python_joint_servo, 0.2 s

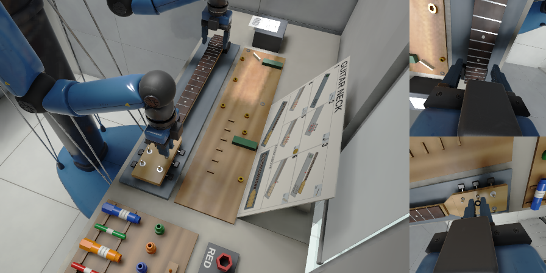R joints -7 -1 114 0 -113 8, 416 -173 93, 0 0 -100, -1 -100 0, 14. L joints 18 -3 114 0 -111 -109, 392 320 81, 0 0 -100, -100 1 0, 68. Torso joints 725. Base. Camera 631 -537 742, -16 55 -82, 94 33 3
right.servo_j([-0.126, -0.013, 1.986, 0.000, -1.973, 0.140])
right.gripper.move(0.014)
left.servo_j([0.321, -0.050, 1.986, -0.002, -1.935, -1.901])
left.gripper.move(0.068)
torso.move(0.725)
base.move(0.000, 0.000, 0.000)

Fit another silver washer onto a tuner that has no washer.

right.servo_j([-0.127, -0.024, 1.974, 0.000, -1.951, 0.142])
right.gripper.move(0.012)
